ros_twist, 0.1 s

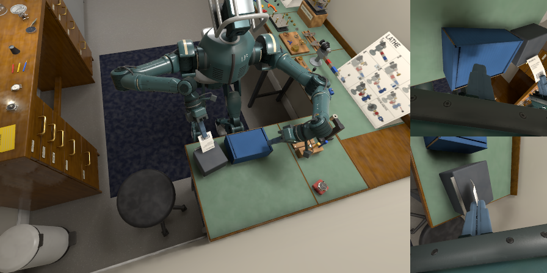R 466 -198 151, 68 22 -70, 67 21 71, 0. L 537 88 123, -17 -56 -81, 6 -82 56, 0. Base. Camera 834 -306 897, -43 13 -89, 18 98 6

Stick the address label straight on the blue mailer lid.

right_twist: {linear: {x: 0.025, y: 0.202, z: 0.012}, angular: {x: 0.00, y: 0.00, z: -0.24}}
right_gripper: {position: 0.000}
left_twist: {linear: {x: 0.000, y: 0.000, z: 0.000}, angular: {x: 0.00, y: 0.00, z: 0.00}}
left_gripper: {position: 0.000}
cmd_vel: {linear: {x: 0.000, y: 0.000}, angular: {z: 0.00}}
